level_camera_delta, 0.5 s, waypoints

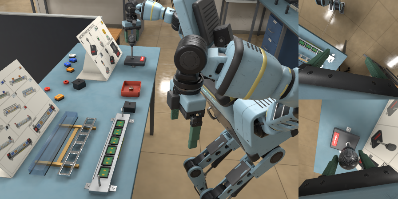R -103 583 1599, -1 100 1, -90 -1 -45, 63. L 95 430 523, 0 100 0, 28 0 -96, 110. Base. Camera 1604, 1 55 84, 100 -1 0

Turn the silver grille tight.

R500500500500499500478
